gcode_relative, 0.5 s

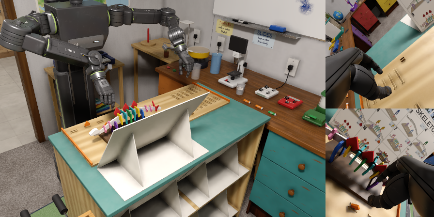R 502 -93 134, 2 0 -100, 100 -1 2, 20, tips 13 17 105, 13 62 106, 5 36 62, -9 35 54, -19 34 49. L 517 340 176, 0 0 -100, -100 0 0, 18, tips 12 -18 105, 13 -61 106, 5 -36 62, -8 -33 56, -18 -33 50. Base. Camera 1406 -574 721, -65 57 -51, 64 77 4

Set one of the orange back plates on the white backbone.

T1 G91 G1 X-5.5 Y-7.1 Z-47.6 A0.2 B0.1 C0.3 S19.7
T1 M100 (ring) 0.0 -0.7 0.9
T1 M100 (little) 0.3 -1.1 2.3
T2 G91 G1 X0.0 Y0.0 Z0.0 A0.0 B0.0 C0.0 S18.0
